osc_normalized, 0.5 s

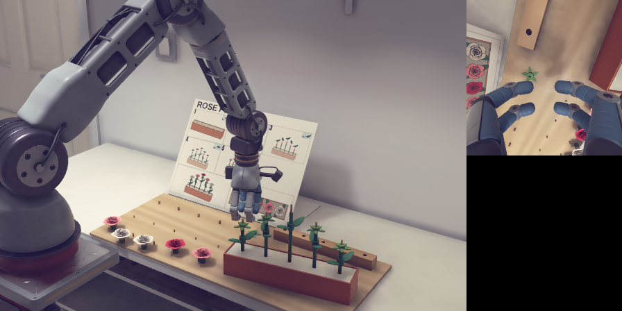R 758 -144 73, -1 -1 -100, -93 -36 1, 29, tips 19 -22 131, 18 23 131, -18 22 130, -18 -23 130. Base. Camera -416 -927 802, 76 53 -37, 57 -82 0

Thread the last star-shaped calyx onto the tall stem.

[0.122, 0.105, -0.163, -0.002, -0.003, 0.038, 0.54, 0.000, 0.000, 0.000, 0.000, 0.000, 0.000, 0.000, 0.000, 0.000, 0.000, 0.000, 0.000, 0.000, 0.000, 0.000]
